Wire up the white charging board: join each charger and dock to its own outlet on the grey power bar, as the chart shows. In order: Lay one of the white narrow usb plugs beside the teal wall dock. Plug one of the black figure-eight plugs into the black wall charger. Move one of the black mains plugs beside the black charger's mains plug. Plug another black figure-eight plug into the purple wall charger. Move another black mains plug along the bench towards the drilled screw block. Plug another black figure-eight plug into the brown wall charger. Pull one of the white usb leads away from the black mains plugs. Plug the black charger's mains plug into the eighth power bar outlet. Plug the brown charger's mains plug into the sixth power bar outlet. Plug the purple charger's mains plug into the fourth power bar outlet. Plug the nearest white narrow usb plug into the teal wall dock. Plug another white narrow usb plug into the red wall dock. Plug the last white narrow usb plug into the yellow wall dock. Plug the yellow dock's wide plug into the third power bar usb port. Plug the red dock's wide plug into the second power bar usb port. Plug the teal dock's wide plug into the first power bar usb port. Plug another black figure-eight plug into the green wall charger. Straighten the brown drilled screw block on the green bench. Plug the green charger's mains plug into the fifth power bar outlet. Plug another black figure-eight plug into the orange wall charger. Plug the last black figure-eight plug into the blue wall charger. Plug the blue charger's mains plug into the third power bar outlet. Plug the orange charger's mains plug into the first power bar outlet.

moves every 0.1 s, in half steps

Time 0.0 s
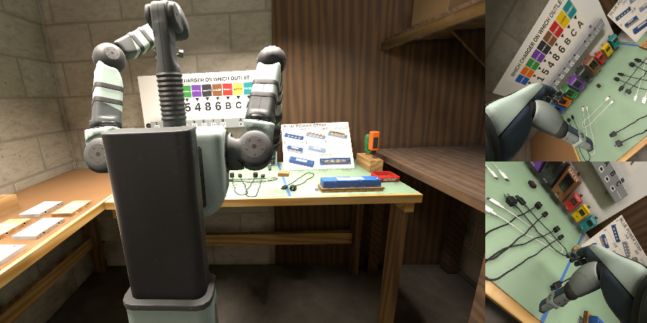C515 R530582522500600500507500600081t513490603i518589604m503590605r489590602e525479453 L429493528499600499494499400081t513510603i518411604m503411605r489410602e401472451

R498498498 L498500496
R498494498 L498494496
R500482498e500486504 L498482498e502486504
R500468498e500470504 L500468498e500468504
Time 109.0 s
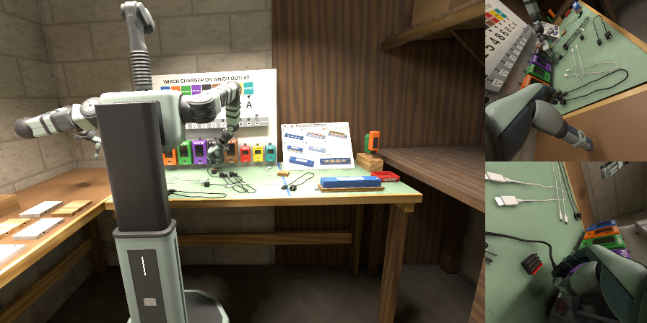C515 R456597615502594533400500506015t513526604i520554605m505554605r492536547e491496562 L317573569500600500407500463081t513510603i518411604m503410605r489410602e282525502

hold
hold
R503500510502500502500t500520493
R503500520506500502500
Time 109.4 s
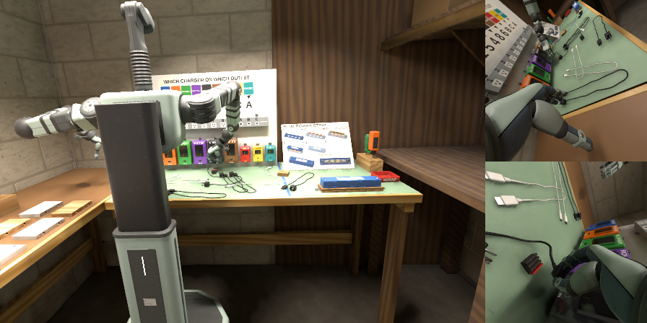C515 R456598616502594533400500506016t513525604i520553605m505554605r492536547e491496562 L317573569500600500407500463081t513510603i518411604m503410605r489410602e282525502

R503500526506502500500t500521492i498491497
R503500524506502500500
R503498520
R503498512
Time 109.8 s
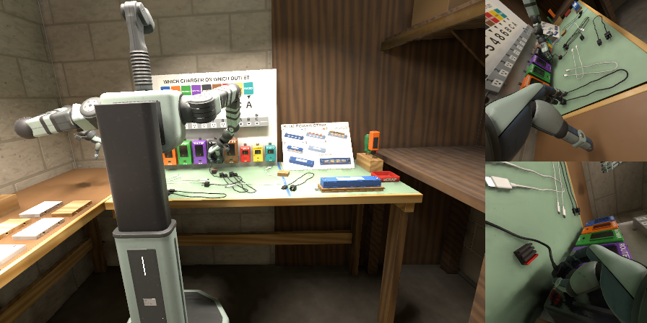C515 R456598621502593537400499507016t513525604i519554605m505554605r492536547e490499563 L317573569500600500407500463081t513510603i518411604m503410605r489410602e282525502

R500500506t501521492m500488494
R498502502
R498502500
R498502500t501522492m499489495
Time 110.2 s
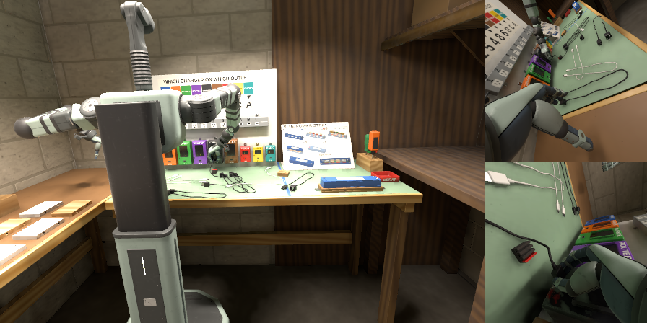C515 R456598622502593537400499507015t513525604i519553605m505553604r492536547e490500563 L317573569500600500407500463081t513510603i518411604m503410605r489410602e282525502

R500500502
R504496506t500524490i499489497m499488495
R506494508500500496500t500527488i499488496m500486494
R507496510502500492500t501530486i498486495m500485493
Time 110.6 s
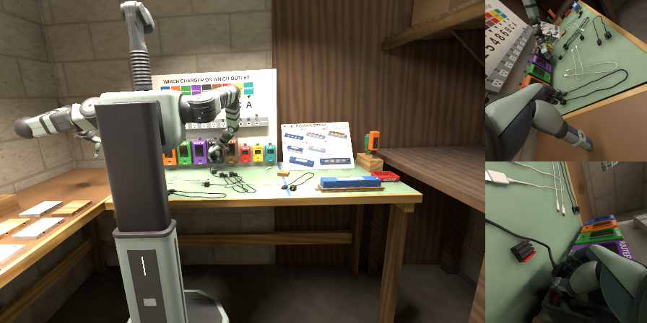C515 R456598623503593536400500507015t514526604i520554605m504553604r492536547e489500563 L317573569500600500407500463081t513510603i518411604m503410605r489410602e282525502

R505498510502500500500t501531485i498485494m500484492
R505500510503502510500t501530486i498485495
Rt500529486
Rt500528487i497486495m499485493
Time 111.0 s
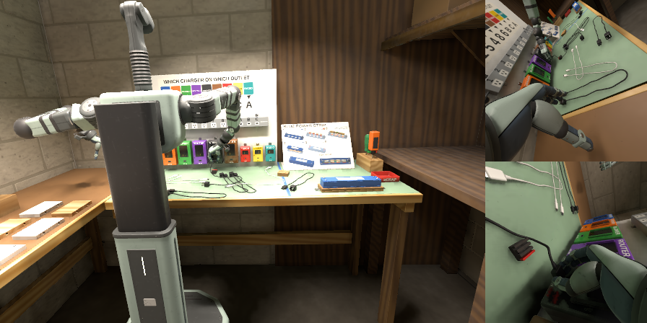C515 R456598624500593537400498507015t514526604i521554605m506553604r492536547e490501563 L317573569500600500407500463081t513510603i518411604m503410605r489410602e282525502

Rt499527488i497487495m499486493
Rt499525489i497488496
R504498506m499487494
R504498506500500500500t499519493i498491497m499490496
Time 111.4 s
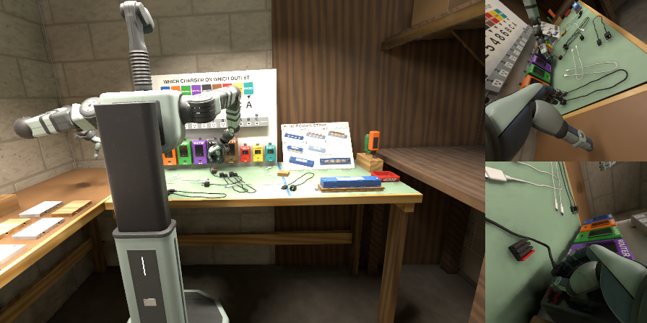C515 R456598624500593537400498507015t514526604i520554605m505553604r492536547e490501563 L317573569500600500407500463081t513510603i518411604m503410605r489410602e282525502

R504498504t499507498i500497499m500496499
R504500502t500499500i501500500m501500500
Rm501501500
R504500498504500500500t499500500i500501500
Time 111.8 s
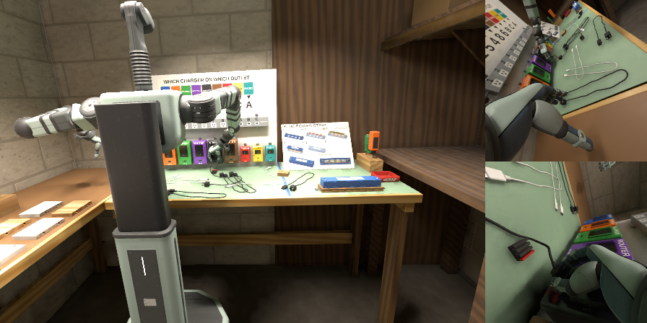C515 R456598624500593537400498507018t515524604i521555605m506555605r492536547e490501563 L317573569500600500407500463081t513510603i518411604m503410605r489410602e282525502

R503504482516500499500t499500500m500501500
R502510466526498497500t499499500i499502500m500502500
R502512454532498494500i499502500e521494489
R502508456532498494500e523500489
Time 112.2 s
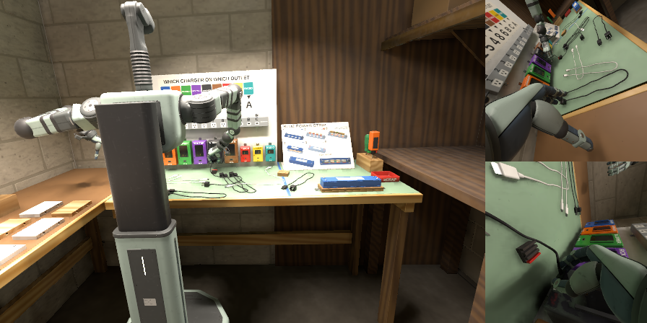C515 R456599619502586551400499505021t514523604i520557605m506557605r492536547e493499562 L317573569500600500407500463081t513510603i518411604m503410605r489410602e282525502

R500504470522500497500i500500499e514508495
R501502488t500499500i500499500r500499502e502504500
Rt499498500i501500500r500499504
R502500500r500499504
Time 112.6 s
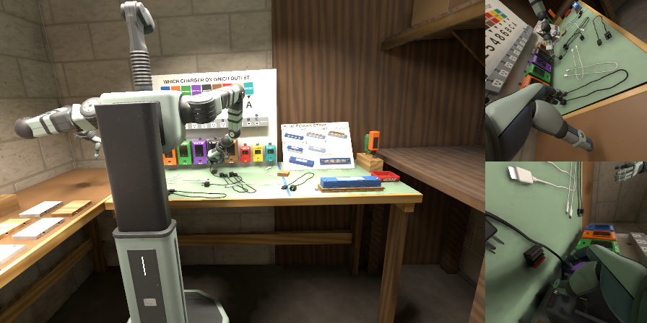C515 R456600616503581559400500505022t514522604i520557605m506557605r492535549e494499561 L317573569500600500407500463081t513510603i518411604m503410605r489410602e282525502

Ri500501500r500499505
Rr500499504
Rt499503500i499497500m499497500r500499504
R500498496t499504500i500496500m499496500
